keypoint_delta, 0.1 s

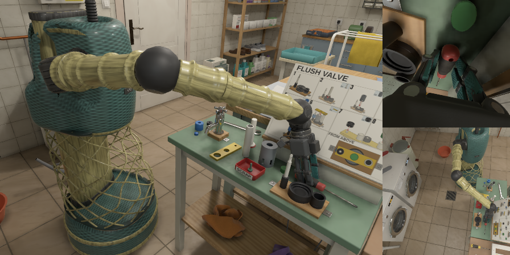R 423 560 689, 27 92 -28, 72 0 69, 39. Camera 587, 2 48 88, 100 -3 0

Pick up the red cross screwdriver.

R500500500528501526472501473
